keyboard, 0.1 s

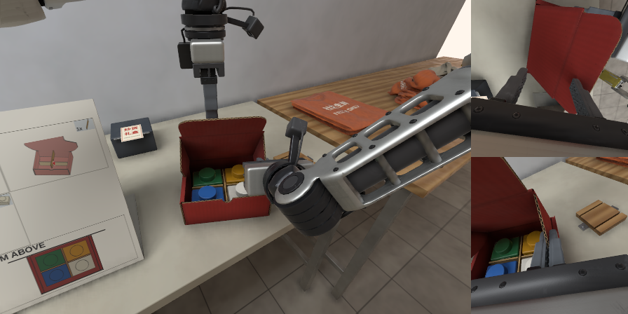R 59 277 360, -13 41 90, 99 1 14, 2. L -47 162 381, 0 100 -1, 15 -1 -99, 70. Base. Head 0 36. Camera 392, 0 59 81, 100 0 0

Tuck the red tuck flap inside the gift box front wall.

R> x2 L> f5 s5
